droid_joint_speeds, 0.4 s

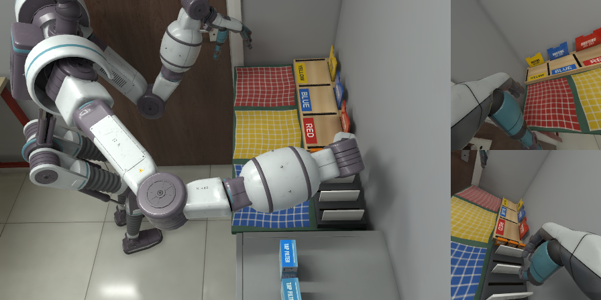R joints 78 77 -45 73 114 -65 -56, 723 -657 165, 10 6 -99, 74 66 11, 24, tips 22 36 153, 30 80 155, 6 80 154. L joints 55 -23 -16 122 -28 -115 1, 655 -28 202, 0 0 -100, -100 0 0, 119, tips 21 14 152, 30 -130 154, 6 -130 154. Torso joints 425. Base. Camera 192 -1179 1125, 20 59 -78, 91 -41 -8

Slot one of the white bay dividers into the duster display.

[0.24, -0.20, 0.00, -0.63, -0.07, -0.73, -0.74, 0.80, 0.000, 0.000, 0.000, 0.000, 0.000, 0.000, 0.000, 0.000, 0.000, 0.00, 0.00, 0.00, 0.00, 0.00, 0.00, 0.00, 0.00, 0.000, 0.000, 0.000, 0.000, 0.000, 0.000, 0.000, 0.000, 0.000, -0.001, 0.000, 0.000, 0.000]
